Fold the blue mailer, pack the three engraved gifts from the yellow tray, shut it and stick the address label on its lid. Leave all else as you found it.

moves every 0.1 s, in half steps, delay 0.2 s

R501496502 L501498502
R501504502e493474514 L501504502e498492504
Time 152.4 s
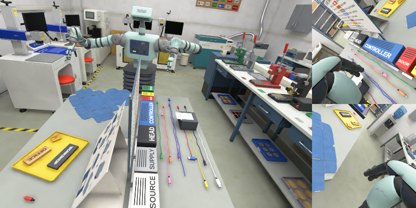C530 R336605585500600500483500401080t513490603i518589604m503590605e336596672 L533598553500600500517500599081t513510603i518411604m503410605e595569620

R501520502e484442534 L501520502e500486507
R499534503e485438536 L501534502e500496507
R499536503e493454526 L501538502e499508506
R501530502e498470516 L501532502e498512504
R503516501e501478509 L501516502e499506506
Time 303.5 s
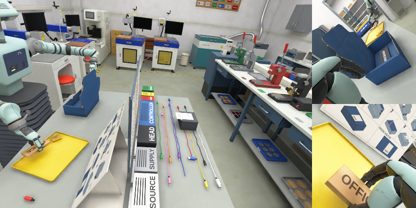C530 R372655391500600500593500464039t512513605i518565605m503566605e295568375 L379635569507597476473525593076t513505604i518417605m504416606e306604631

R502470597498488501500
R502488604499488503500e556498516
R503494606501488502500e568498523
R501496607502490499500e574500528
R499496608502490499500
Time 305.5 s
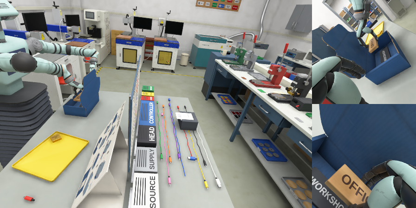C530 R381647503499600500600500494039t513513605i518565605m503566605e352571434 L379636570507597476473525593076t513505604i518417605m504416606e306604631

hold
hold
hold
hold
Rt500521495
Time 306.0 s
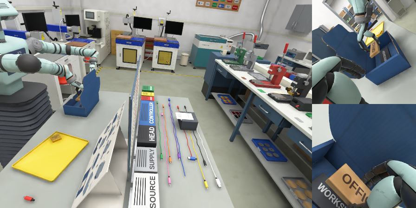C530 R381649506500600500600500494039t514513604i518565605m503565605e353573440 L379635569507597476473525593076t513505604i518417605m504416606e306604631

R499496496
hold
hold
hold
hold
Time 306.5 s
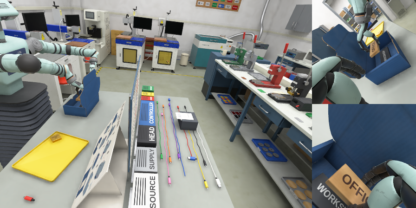C530 R381649506500600500600500494039t513513604i518565605m503565606e353573439 L379635570507597475473525593076t513505604i518417605m504416606e306604631

R497530499
R497562499
R498566497
R498558497e503540515
R498542497499500498500e502528513
R499522498
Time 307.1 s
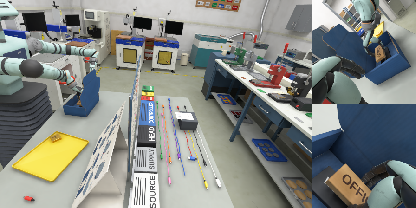C530 R381660506500600500600500494039t513513604i518565605m503565606e353581441 L379636570507597475473525593076t513505604i518417605m504416606e306604631

R496508498
R496502498
hold
hold
R499498498
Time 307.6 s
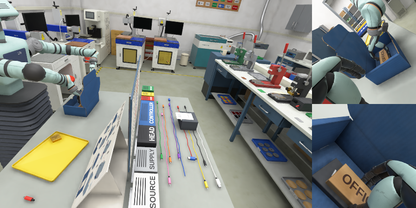C530 R381666506501600499600499494039t513513604i518565605m503565605e354585443 L379635570507597475473525593076t513505604i518417605m504416606e306604631

hold
hold
hold
R499496498
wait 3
Rt501520496i499488498m501493498
Rt500510499i500494499m500497499
Rt500499500i501500500m499500500
Ri500501500m500501500
Rt500499500i500502500m500502500
R496498498t500499500i500502500m500502500
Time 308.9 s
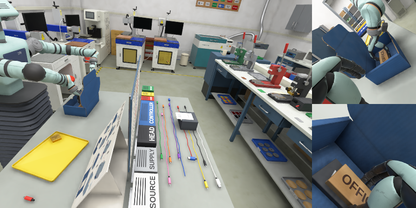C530 R382666506500600499600500494042t512511604i518566605m503566605e354585443 L379635570507597475473525593076t513505604i518417605m504416606e306604631

Rt500497500i500503500m500503500
Rt500492500i500508500m500508500
Rt500491500i500509500m500509500
Rt500494500
Ri500503500
hold
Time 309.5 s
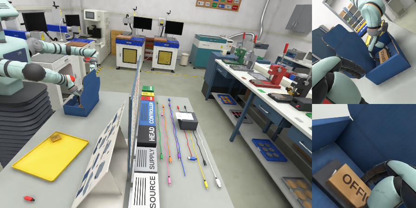C530 R381666506500600499600500494057t512505604i518574605m503574606e354585443 L379635570507597475473525593076t513505604i518417605m504416606e306604631

hold
R499472498
R498434497
R495410492501498502500
R495402484501496502500
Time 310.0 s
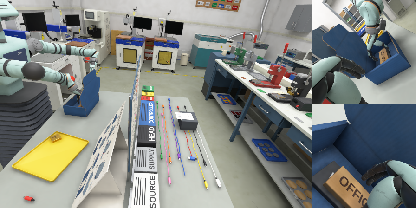C530 R382662506500600499600500494062t512502604i518577605m503577605e354584442 L379636570507597475473525593076t513505604i518417605m504416606e306604631

R490422456500488500500
R485454419498478501500
R481476395498470501500e462482381
R480488389500468500500e448488374
R480492389500468500500
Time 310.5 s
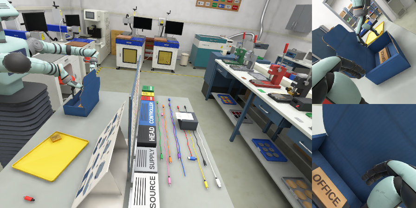C530 R379643494500600500600500507062t512502604i518577605m503577605e350570427 L379636570507597475473526593076t513505604i518417605m504416606e306604631

R480494389499468503500
R484498388499468503500
R490502390500470500500
R496506388500470500500
R500510387499470503500
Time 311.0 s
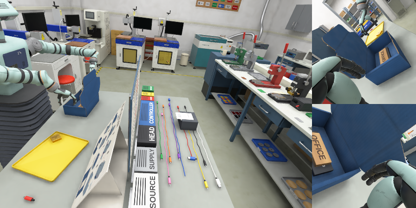C530 R374642464500600500593500537062t512502604i518577605m503577605e330567394 L379635569507597475473526593076t513505604i518417605m504416606e306604631

R504510390499470503500
R507510390498470501500
R508516396499472498500
R507526402499472498500
R504544426500478500500
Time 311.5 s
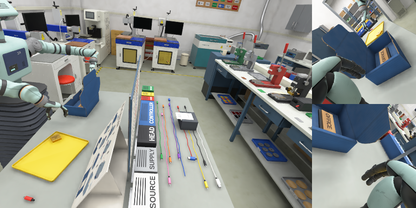C530 R375645433499600500579500562062t512502604i518577605m503577605e308565380 L379635569507597475473525593076t513505604i518417605m504416606e306604631

R501562458500488500500
R500554481499494498500
hold
R496500501
hold
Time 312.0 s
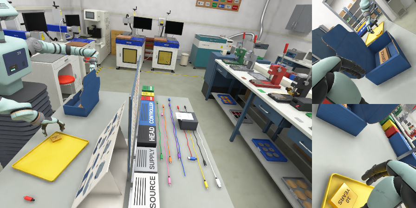C530 R376658419500600500570500572062t512502604i518577605m503577605e306572377 L379635569507597476473525593076t513505604i518417605m504416606e306604631

hold
R498498501
hold
R499498503
hold
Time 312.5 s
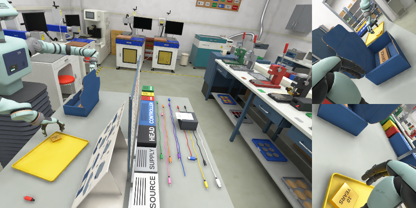C530 R376658419500600500570500572062t512502604i518577605m503577605e306572377 L379635569507597476473525593076t513505604i518417605m504416606e306604631

hold
R497500502
R497524499501500502500e516508506
R497546499e523522506
R499544498
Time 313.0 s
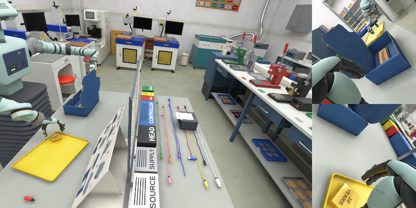C530 R376659419500600500570500572062t512502604i518577605m503577605e306572377 L379635569507597476473525593076t513505604i518417605m504416606e306604631

R497532499
R498514501
hold
hold
R497498499
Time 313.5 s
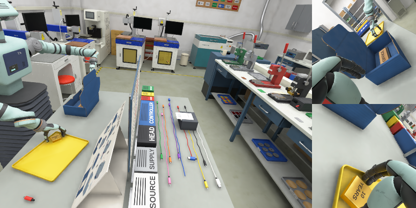C530 R376669419499600500570500572062t512502604i518577605m503577605e310577378 L379635569507597476473525593076t513505604i518417605m504416606e306604631

hold
Rt500504500i500497500m500497500
Rt500506500i500495500m500495500
Ri500495500
Rt500505500i500495500m500495500
Rt500505500i500495500m500495500
Rt500505500i500495500m500495500
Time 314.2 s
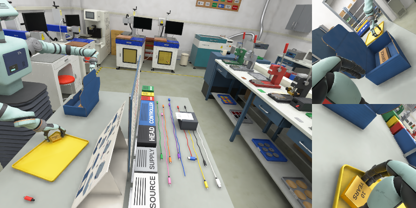C530 R376669419500600500570500572054t512506604i518573605m503573605e310578378 L379635569507597476473525593076t513505604i518417605m504416606e306604631

Rt500505500i500495500m500495500
Rt500504500i500499500m500495500
Rt500504500i500501500m500495500
Ri500497500m500499500
Rt501511498i500492499m500497499
Rt502519496i500487498m500494498
Rt502520496i500487498m500493498
Rt501520496i499486498m500491498
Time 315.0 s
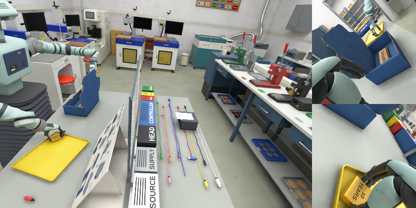C530 R376669419500600500570500572040t513514604i518567605m503567605e310577378 L379635569507597476473525593076t513505604i518417605m504416606e306604631

R498496501
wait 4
R497496499
R497494499
hold
hold
R498468501
R499440503499504498500
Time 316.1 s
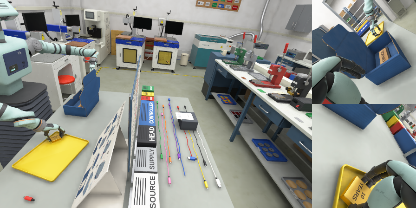C530 R376669419500600500570500572039t512514604i517566605m503566605e310577378 L379635569507597476473525593076t513505604i518417605m504416606e306604631

R499418513499516498500
R499408527500526500500
R496422545501530502500
R495442561501532502500
R497464579500534500500
